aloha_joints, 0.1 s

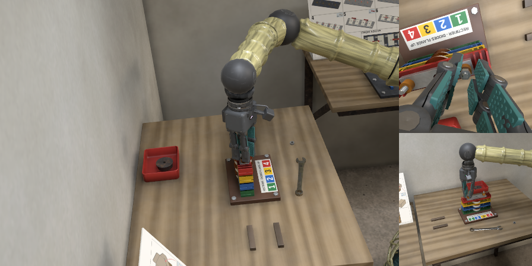R joints 112 34 86 93 -71 -97 -75, 760 -91 142, 1 1 -100, 71 71 1, 20. Torso joints 431. Camera 1057 947 951, -14 -82 -56, -96 24 -11
[1.963, 0.596, 1.499, 1.624, -1.243, -1.694, -1.317, 0.17, 0.431]

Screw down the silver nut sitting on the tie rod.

[1.932, 0.598, 1.540, 1.625, -1.265, -1.717, -1.762, 0.17, 0.433]
